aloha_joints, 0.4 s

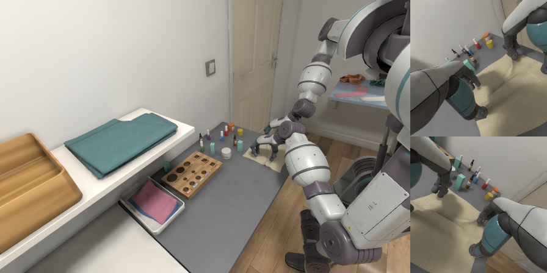R joints 39 89 -100 135 -17 -58 116, 264 -412 41, 0 0 -100, 95 -30 0, 67, tips 21 14 154, 30 101 155, 6 102 155. L joints 15 5 -68 113 -18 -82 42, 324 -248 40, 2 -1 -100, -90 43 -2, 64, tips 22 -17 153, 30 -101 155, 6 -101 154. Torso joints 562. Base. Camera 355 606 755, 28 -78 -57, -96 -27 -9
[0.261, 0.095, -1.183, 1.973, -0.307, -1.432, 0.735, 0.54, 0.022, -0.017, 0.153, 0.030, -0.101, 0.155, 0.006, -0.101, 0.154, 0.689, 1.551, -1.742, 2.355, -0.291, -1.015, 2.026, 0.56, 0.021, 0.014, 0.154, 0.030, 0.101, 0.155, 0.006, 0.102, 0.155, 0.562, 0.000, 0.000, 0.000]

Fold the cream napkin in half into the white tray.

[0.266, 0.090, -1.178, 1.958, -0.303, -1.423, 0.734, 0.45, 0.022, -0.021, 0.153, 0.030, -0.095, 0.155, 0.006, -0.095, 0.154, 0.689, 1.546, -1.740, 2.344, -0.302, -1.007, 2.027, 0.44, 0.021, 0.023, 0.153, 0.030, 0.094, 0.154, 0.006, 0.095, 0.155, 0.562, 0.000, 0.000, 0.000]
